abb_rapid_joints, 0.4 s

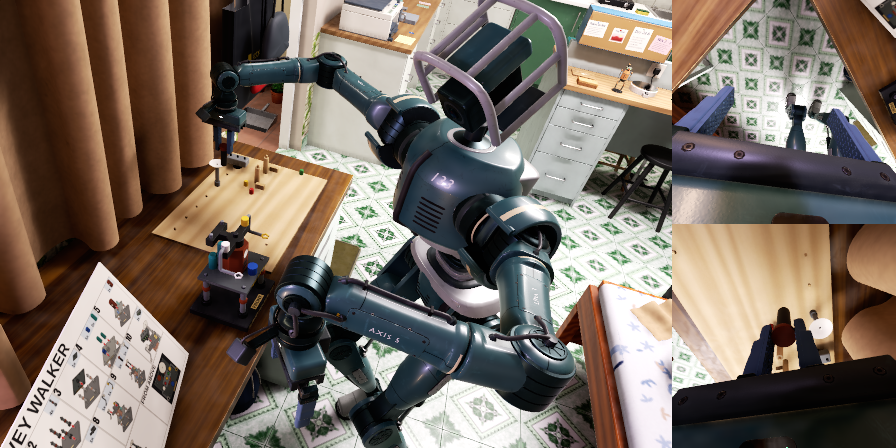R joints 113 79 -114 87 94 -88 -44, 424 -515 206, 0 -1 -100, 78 -63 1, 24. L joints 106 53 -94 89 99 -99 36, 496 310 292, 0 0 -100, 0 -100 0, 110. Torso joints 375. Base. Camera 672 685 930, -37 -69 -62, -92 37 15
T_ROB_R: MoveAbsJ [112.7,78.9,-114.5,86.9,93.7,-88.3,-44.3], vmax, fine, tool0;
T_ROB_R: g_MoveTo 24.4;
T_ROB_L: MoveAbsJ [105.6,53.5,-94.2,88.8,99.1,-98.5,35.7], vmax, fine, tool0;
T_ROB_L: g_MoveTo 110.0;
Set_torso [374.7];
Set_base [0.0,0.0,0.0];

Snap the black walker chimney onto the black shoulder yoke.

T_ROB_R: MoveAbsJ [113.7,69.8,-112.7,93.5,97.7,-89.4,-29.3], vmax, fine, tool0;
T_ROB_R: g_MoveTo 0.0;
T_ROB_L: MoveAbsJ [105.6,53.5,-94.2,88.8,99.2,-98.5,35.7], vmax, fine, tool0;
Set_base [0.0,0.1,0.0];
